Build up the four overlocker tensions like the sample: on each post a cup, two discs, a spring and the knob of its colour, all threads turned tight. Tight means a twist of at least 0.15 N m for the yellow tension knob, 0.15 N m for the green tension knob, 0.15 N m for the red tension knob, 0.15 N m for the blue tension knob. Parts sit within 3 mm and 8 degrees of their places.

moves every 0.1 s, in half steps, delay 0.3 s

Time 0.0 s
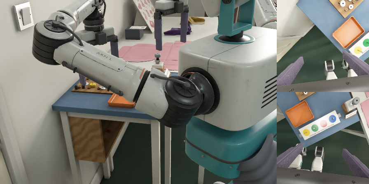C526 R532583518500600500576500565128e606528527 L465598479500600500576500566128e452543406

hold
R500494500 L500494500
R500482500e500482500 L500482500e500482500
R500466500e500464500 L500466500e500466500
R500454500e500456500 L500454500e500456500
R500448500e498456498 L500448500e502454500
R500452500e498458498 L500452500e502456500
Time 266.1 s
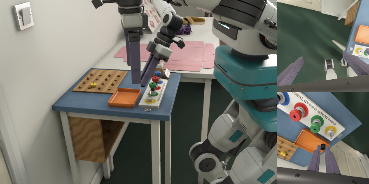C526 R503618505453587488526500403015e522537585 L496578440500600500488500599128e550523389

hold
hold
R500504500
R500508500
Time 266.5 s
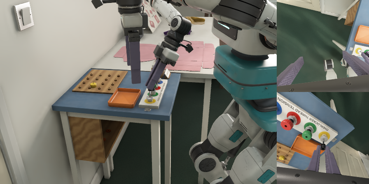C526 R508620502453588490522500403015e518539578 L496578440500600500488500599128e550523389

R500510500
R500512500
R500520500
R500528500
R500526500
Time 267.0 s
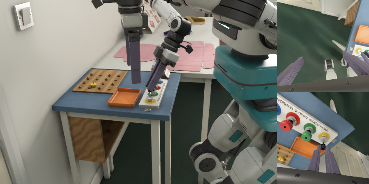C526 R508622502453588489522500403015e518540577 L496578440500600500488500599128e550523389

R500520500
R500510500
hold
hold
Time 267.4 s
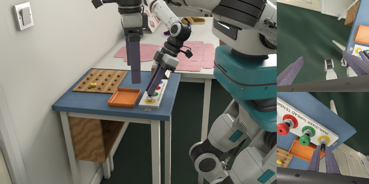C526 R508627502453588490522500402015e517543577 L496578440500600500488500599128e550523389

R500502500500500500520
hold
hold
hold
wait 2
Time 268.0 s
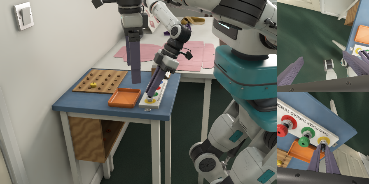C526 R508628502453588489522500403014e517544577 L496578440500600500488500599128e550523389

R500494498
R500488498e500486502
R500480500e502480504
R500472502e506476502
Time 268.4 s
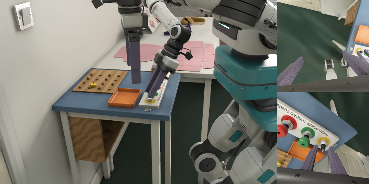C526 R508628502453588490522500403034e517544576 L496578440500600500488500599128e550523389

R490468508500496498500e512480526
R472472520502490492500e523482552
R451482535504482488500e533484571
R435494545504478488500
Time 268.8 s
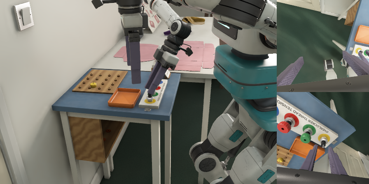C526 R508623502453588489523500403034e518540577 L496578440500600500488500599128e550523389

R427502551504476486500
R423506555506474486500
R421508555508474488500
R423510555508474488500
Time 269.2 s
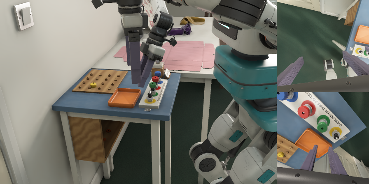C526 R496620510463592486536500407034e524538590 L496578440500600500488500599128e550523389

R423510555508474488500
R421508555510474488500
R421508553510474490500
R421508555510474490500
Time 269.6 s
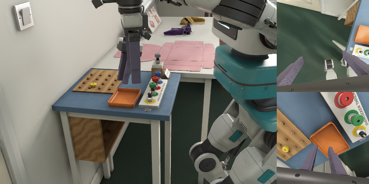C526 R478622523476596484553499415034e528540598 L496578440500600500488500599128e550523389

R423512555512474490500
R423514555512474492500
R429518549514474492500
R439522541514474492500
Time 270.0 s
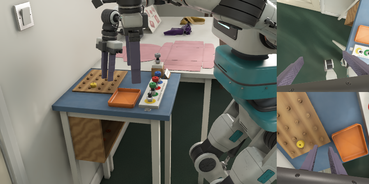C526 R461624535489599488569499427034e525544594 L496578440500600500488500599128e550523389

R456526531512476494500
R476528518512480496500
R488520510510486498500
R494508504
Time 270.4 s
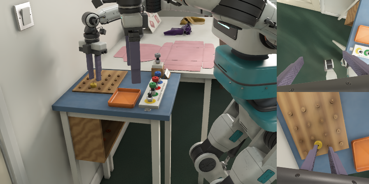C526 R447629544498600495582498442034e517550579 L496578440500600500488500599128e550523389

hold
hold
hold
hold
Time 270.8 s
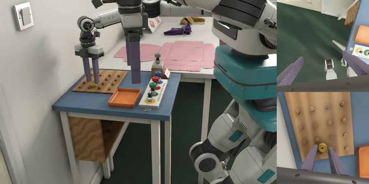C526 R445632546500600500586499449034e515553570 L496578440500600500488500599128e550523389

R500496502494496508500
R500490502486492514500
R502486504482492518500
R504486504480490522500e535486585
R504490504480490520500
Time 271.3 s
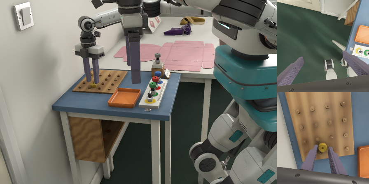C526 R445632546498600498587501450034e516552574 L496578440500600500488500599128e550523389

R504494504482492514500
R502498500488496508500
R502500500
hold
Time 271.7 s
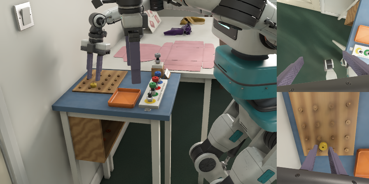C526 R445629547482597482590509457034e524550594 L496578440500600500488500599128e550523389

hold
R498504498508496494500
R496506496516492486500
R496510494522490482500
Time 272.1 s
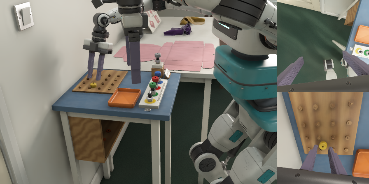C526 R446629547480596478590509457034e525551595 L496578440500600500488500599128e550523389

R496514496524490482500
R498514498522490484500
R498510498518492486500
R498504498510496492500
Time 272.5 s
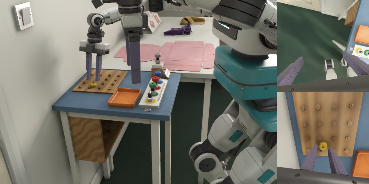C526 R445630547489599487593505463034e520551585 L496578440500600500488500599128e550523389

hold
hold
hold
hold
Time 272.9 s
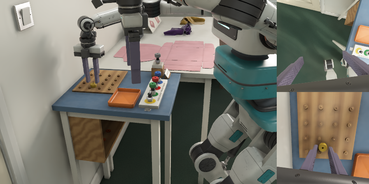C526 R445632546500600500595499468034e515553570 L496578440500600500488500599128e550523389

R500508502
R500514502
R500518502
R500516500
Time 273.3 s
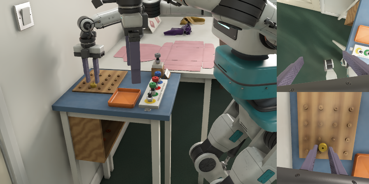C526 R445632546500600500595500468034e515553570 L496578440500600500488500599128e550523389

R500512498
R500506500
R500504500
R500502500500500500486
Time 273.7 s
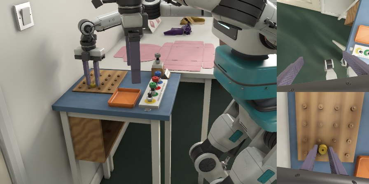C526 R445636547500600500595500468034e515555570 L496578440500600500488500599128e550523389

hold
hold
hold
hold
hold
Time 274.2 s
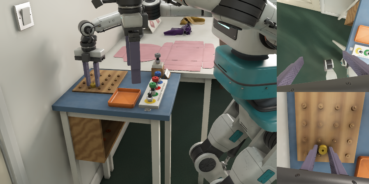C526 R445637546500600500595500468034e515555570 L496578440500600500488500599128e550523389

hold
R500500500500500500492
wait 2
R500482500
R504466498500498500500
R520454488500490500500
R540454473500480500500
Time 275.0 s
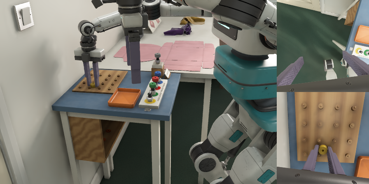C526 R445636546500600500595500468028e515555570 L496578440500600500488500599128e550523389

R561462457500472500500
R579472447500468498500
R589482441500468498500
R591488439500468498500e512474522
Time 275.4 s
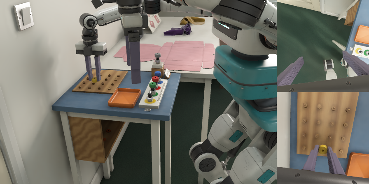C526 R451627542499600500598501479028e517547578 L496578440500600500488500599128e550523389

R591490437500466498500
R591488437500466498500
R589488439500466498500
R589490439500466496500
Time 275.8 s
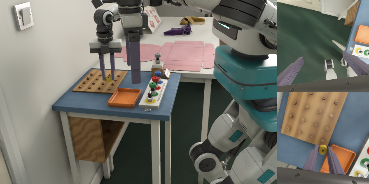C526 R467623531499600500600501500028e520543584 L496578440500600500488500599128e550523389

R589490437500466496500
R587492439498466498500
R579496445498466500500
R567504453500468498500e492490470
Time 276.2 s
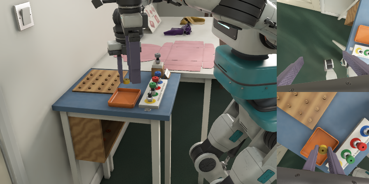C526 R490620516500600501596500530028e520539582 L496578440500600500488500599128e550523389

R547512467500472498500
R530518480500476498500
R514514490500486500500
hold
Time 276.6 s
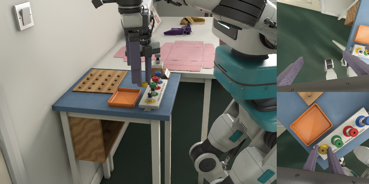C526 R506620504500600500585500553028e518537576 L496578440500600500488500599128e550523389

hold
hold
hold
R500500502
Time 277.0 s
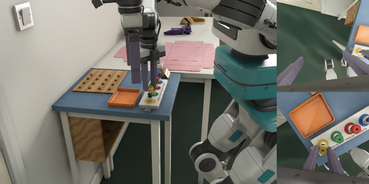C526 R509622502500600500580500560028e518538575 L496578440500600500488500599128e550523389

hold
R500502502
R498506500
R500508500
R500510500
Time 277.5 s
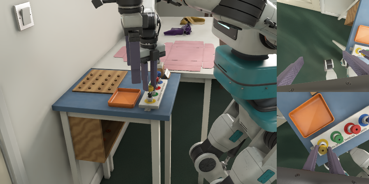C526 R509622503500600500580500560028e518538575 L496578440500600500488500599128e550523389

R500510500
R500510500
R500506500
hold
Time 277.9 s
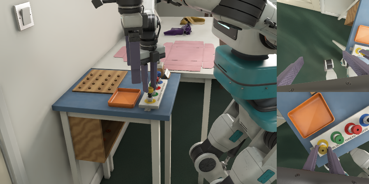C526 R509624503500600500580500560028e518539575 L496578440500600500488500599128e550523389

hold
R500504500500544500500
R500504500500588500500
R500504500500604500500
R500504500500606500500e502488502
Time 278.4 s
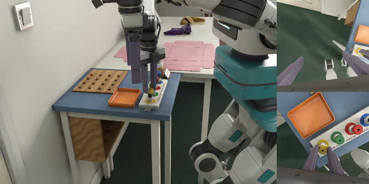C526 R509625503500600500580500560028e518539575 L496578440500600500488500599128e550523389

R500504500500606500500
R500504500500604500500
R500504500500604500500
R500504500500606500500
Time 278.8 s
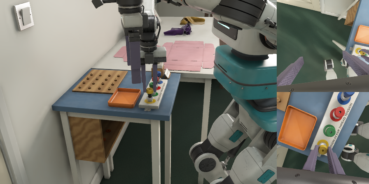C526 R509625503500600500600500491028e518538575 L496578440500600500488500599128e550523389

R500504500500606500500e502486496
R500504500500606500500
R500504500500606500500
R500504500500606500500
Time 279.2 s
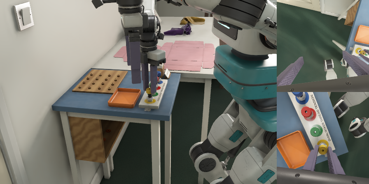C526 R509625503500600500564500423028e518536574 L496578440500600500488500599128e550523389

R500504500500606500500
R500504500500606500500e502486490
R500504500500606500500
R500504500500606500500
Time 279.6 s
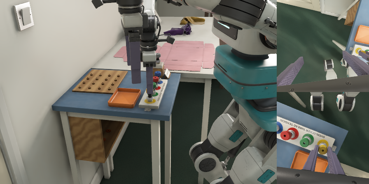C526 R509625502500600500479500402028e518533573 L496578440500600500488500599128e550523389

R500504500500606500500
R500504500500598500500
R500504500500560500500
R500504500500522500500
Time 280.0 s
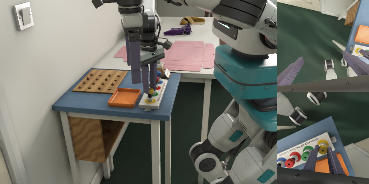C526 R509625502500600500421500439028e519531572 L496578440500600500488500599128e550523389

hold
hold
R500504500500500500510
R500504500500500500507
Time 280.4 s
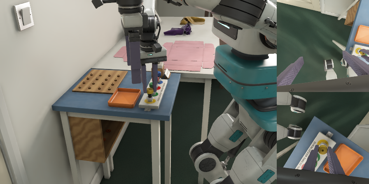C526 R509625502500600500402500481028e519529571 L496578440500600500488500599128e550523389

hold
hold
R500500500500492500500
R500500500500454500500e500498500
